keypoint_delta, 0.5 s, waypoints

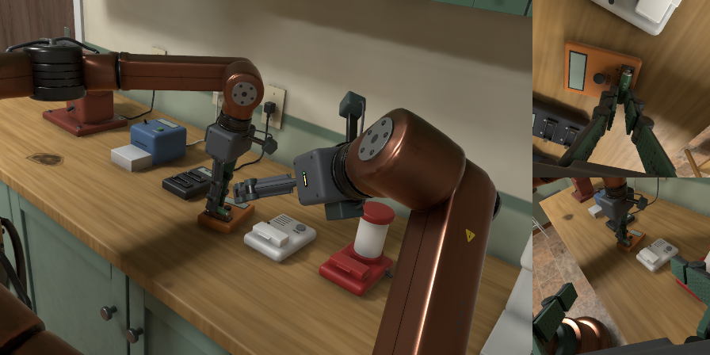R 65 314 613, -33 56 76, 92 -1 40, 138. L -51 506 902, -13 99 7, -46 1 -89, 13. Camera 1468, 5 44 90, 99 -11 0

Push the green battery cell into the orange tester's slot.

R499500501 L480514510538503495527503472
